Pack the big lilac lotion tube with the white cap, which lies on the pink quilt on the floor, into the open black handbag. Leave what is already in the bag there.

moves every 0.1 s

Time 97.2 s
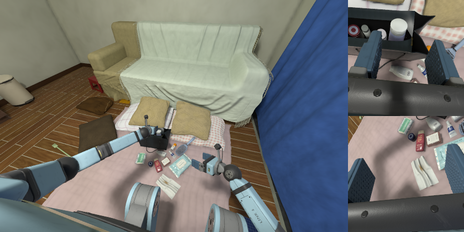C545 R535658323432545558573540555094e602638203 L459684401519562576598494481059e389621294 E515545

hold
hold
hold
hold
hold
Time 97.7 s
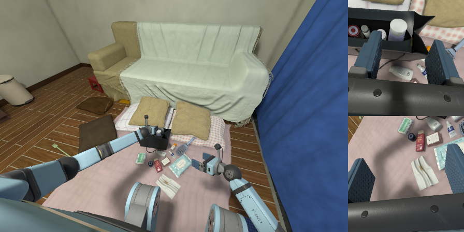C545 R535658323432545558573540555094e602638203 L459684401519562576598494481059e389621294 E515545

hold
hold
hold
hold
hold
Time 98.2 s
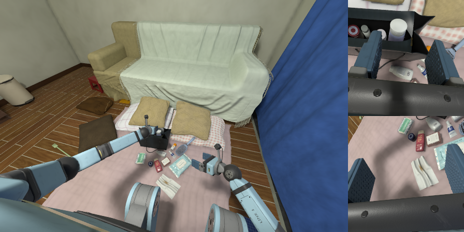C545 R535658323432545558573540555094e602638203 L459684401519562576598494481059e389621294 E515545

done
